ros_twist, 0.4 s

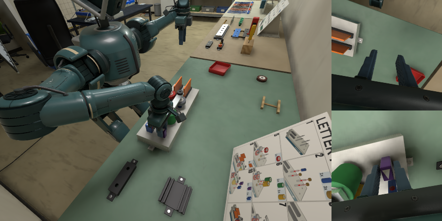R 393 -209 70, -2 0 -100, 0 -100 0, 27. L 284 265 244, 1 0 -100, -9 100 0, 37. Base. Camera 587 -521 542, -34 63 -70, 90 44 -5

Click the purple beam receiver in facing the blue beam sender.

right_twist: {linear: {x: -0.003, y: -0.002, z: 0.104}, angular: {x: -0.01, y: -0.01, z: 0.34}}
right_gripper: {position: 0.027}
left_twist: {linear: {x: 0.000, y: 0.000, z: 0.000}, angular: {x: 0.00, y: 0.00, z: 0.00}}
left_gripper: {position: 0.037}
cmd_vel: {linear: {x: 0.000, y: 0.000}, angular: {z: 0.000}}
